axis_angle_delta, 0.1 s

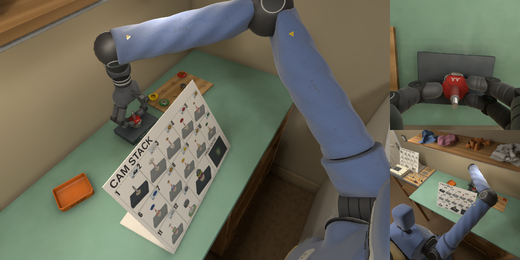R 867 -114 57, 0 0 -100, -6 100 0, 35, tips 0 -31 159, 15 27 160, -15 27 160. Base. Camera 245 228 738, 44 -49 -75, -77 -64 -3

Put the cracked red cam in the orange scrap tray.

position: 0.0 0.0 0.4; gripper: 2.0; thumb: 0.0 0.7 -0.4; index: 0.0 -0.5 -0.2; middle: 0.0 -0.6 -0.3
